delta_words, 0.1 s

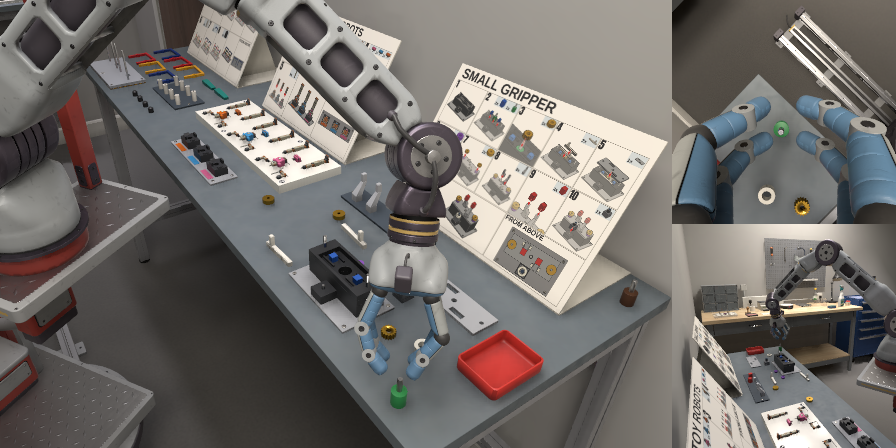R 75 522 468, -9 91 -41, -98 -1 20, 22, tips 18 -19 147, 18 19 146, -18 19 147, -18 -19 147. Camera 619, 0 56 83, 100 0 0

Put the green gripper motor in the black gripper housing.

R right 1 down 14 near 3 tipaway 0 open 1t500500500i500500500m500500500r500500500
